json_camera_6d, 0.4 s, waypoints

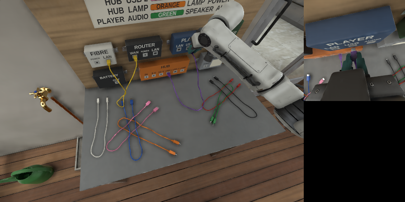R 200 -252 604, -13 1 99, 97 -21 13, 16. Base. Head -14 57. Camera 602, 0 -54 -84
{"arm": {"position": [0.200, -0.252, 0.604], "rotation": [-0.206, -0.978, -0.020, 0.969, -0.207, 0.134], "gripper": 0.016}, "base": [0.000, 0.000, 0.000], "head": [-0.244, 0.995]}

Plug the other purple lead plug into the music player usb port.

{"arm": {"position": [0.197, -0.262, 0.612], "rotation": [-0.206, -0.979, -0.011, 0.969, -0.205, 0.135], "gripper": 0.000}, "base": [0.000, 0.000, 0.000], "head": [-0.244, 0.995]}
